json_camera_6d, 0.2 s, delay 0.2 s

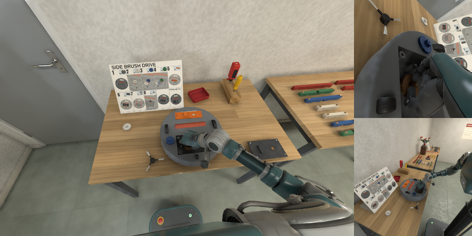R 58 146 720, 0 42 91, -92 -35 16, 3, tips 18 33 106, 18 58 108, 7 44 64, -10 41 57, -21 40 52. Base. Camera 1492, 0 -59 -81
{"arm": {"position": [0.058, 0.146, 0.720], "rotation": [-0.385, 0.837, -0.388, -0.923, -0.349, 0.163], "gripper": 0.003, "thumb": [0.018, 0.033, 0.106], "index": [0.018, 0.058, 0.108], "middle": [0.007, 0.044, 0.064], "ring": [-0.010, 0.041, 0.057], "little": [-0.021, 0.040, 0.052]}, "base": [0.000, 0.000, 0.000]}

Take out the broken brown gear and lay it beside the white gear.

{"arm": {"position": [0.058, 0.127, 0.693], "rotation": [-0.385, 0.837, -0.389, -0.923, -0.350, 0.162], "gripper": 0.000, "thumb": [0.018, 0.036, 0.105], "index": [0.019, 0.054, 0.106], "middle": [0.007, 0.045, 0.065], "ring": [-0.011, 0.042, 0.057], "little": [-0.021, 0.040, 0.052]}, "base": [0.000, 0.000, 0.000]}
